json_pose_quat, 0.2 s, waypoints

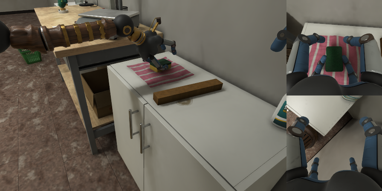R 765 -277 295, 1 2 -100, -3 -100 -2, 195, tips 0 -110 179, 109 0 179, 0 109 179, -109 0 179. L 864 332 72, 78 7 -62, 50 -66 55, 87, tips 0 53 179, 53 0 179, 0 -53 179, -54 0 179. Camera 354 -333 414, 41 71 -57, 86 -50 0
{"right": {"position": [0.765, -0.277, 0.295], "rotation": [0.008, -1.000, 0.015, -0.007], "gripper": 0.195, "thumb": [0.000, -0.110, 0.179], "index": [0.109, 0.000, 0.179], "middle": [0.000, 0.109, 0.179], "ring": [-0.109, 0.000, 0.179]}, "left": {"position": [0.864, 0.332, 0.072], "rotation": [0.149, 0.816, 0.382, 0.408], "gripper": 0.087, "thumb": [0.000, 0.053, 0.179], "index": [0.053, 0.000, 0.179], "middle": [0.000, -0.053, 0.179], "ring": [-0.054, 0.000, 0.179]}}

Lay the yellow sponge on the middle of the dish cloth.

{"right": {"position": [0.765, -0.278, 0.295]}, "left": {"position": [0.864, 0.333, 0.062], "rotation": [0.147, 0.816, 0.382, 0.409], "gripper": 0.085, "middle": [-0.001, -0.052, 0.178], "ring": [-0.052, -0.001, 0.179]}}
